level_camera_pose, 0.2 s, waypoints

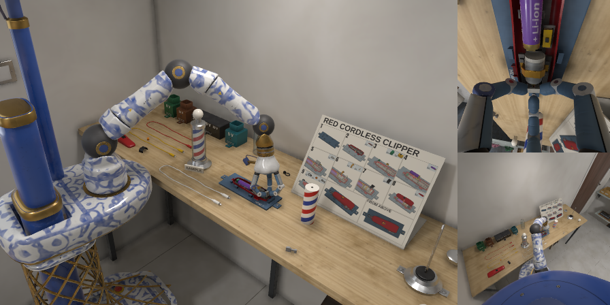R 153 845 1117, 11 96 -27, 94 -1 34, 16, tips 0 -18 133, 15 9 133, -10 6 131. Base. Camera 872, 1 52 86, 100 -1 0
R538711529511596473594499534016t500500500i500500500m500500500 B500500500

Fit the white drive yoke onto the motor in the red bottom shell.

R538712529514596476594495534001t500503498i497496498m500499500
